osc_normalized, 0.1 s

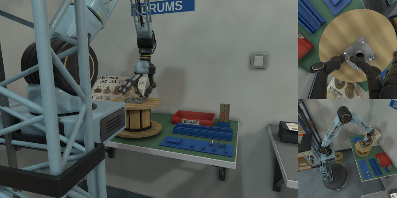R 706 10 1030, -5 5 -100, -68 73 8, 12, tips 0 -19 176, 30 124 157, 0 17 178, -30 124 157. Base. Camera -392 -371 1231, 93 30 -20, 30 -95 -1

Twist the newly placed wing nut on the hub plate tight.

[-0.002, -0.001, -0.009, -0.009, -0.004, -0.139, 0.85, 0.000, 0.000, 0.000, 0.000, 0.000, 0.000, 0.000, 0.000, 0.000, 0.000, 0.000, 0.000, 0.000, 0.000, 0.000]
